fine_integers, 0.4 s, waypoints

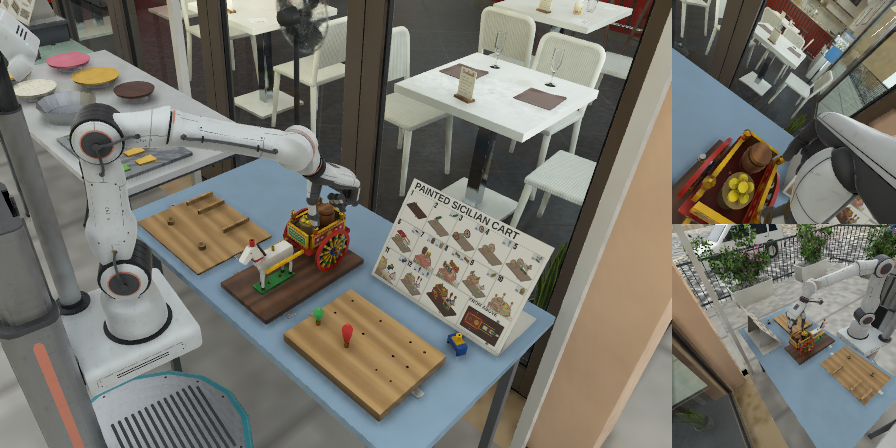R 577 -119 182, 1 0 -100, 99 15 1, 52, tips 21 16 177, 21 117 178, 9 62 105, -14 57 94, -30 56 85. Base. Camera -170 -1114 1048, 50 64 -59, 80 -59 3
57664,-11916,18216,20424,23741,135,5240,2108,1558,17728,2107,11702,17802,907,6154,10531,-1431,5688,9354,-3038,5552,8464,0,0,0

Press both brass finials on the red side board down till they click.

57723,-11548,19890,20456,23804,162,4775,2356,1782,17725,2230,11337,17823,906,6155,10543,-1436,5686,9355,-2999,5564,8425,0,2,1
